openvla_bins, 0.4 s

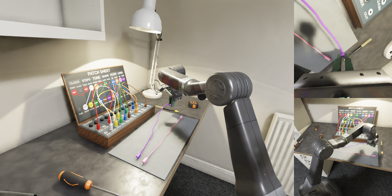R 152 35 969, -1 75 66, -47 -58 66, 10. Camera 1183, 5 -94 -33

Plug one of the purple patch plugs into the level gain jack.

106 124 126 106 153 214 0
